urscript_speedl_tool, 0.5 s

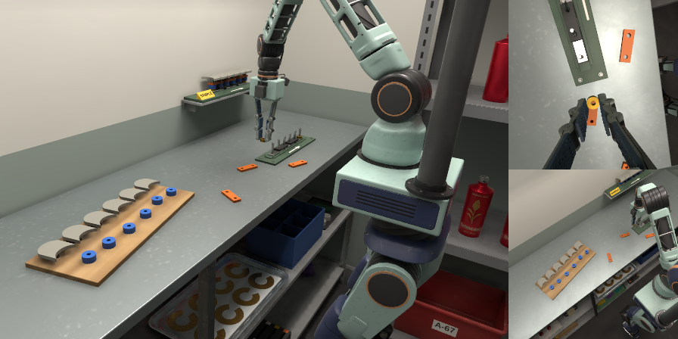R 55 423 1330, 0 100 -1, 86 0 -51, 21. Base. Camera 531, 2 38 92, 100 -6 0

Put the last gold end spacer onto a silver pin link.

speedl(in_tool([0.140, -0.010, 0.030, 0.00, 0.01, 0.00]), a=5)
rq_move(236)
set_base([0.000, 0.000, 0.000])
